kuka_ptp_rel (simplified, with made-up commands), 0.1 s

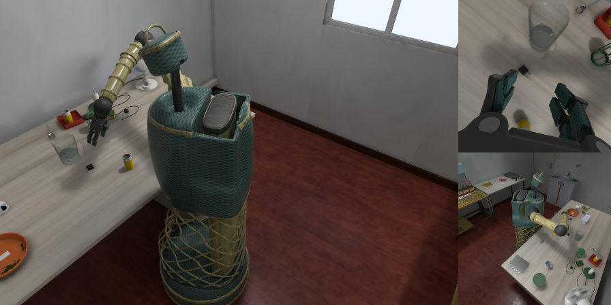R joints 116 45 64 137 72 73 -82, 587 -113 203, 41 -2 -91, -6 -100 -1, 72. Torso joints 602. Base. Camera -410 1166 1350, 16 -74 -65, -98 -20 0

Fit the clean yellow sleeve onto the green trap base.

PTP_REL {A1 -0.10, A2 -0.07, A3 -0.04, A4 -0.22, A5 0.02, A6 -0.09, A7 -0.14}
GRIP(72.1)
SET_base({forward -18.8, left 0.0, turn_left -0.01})
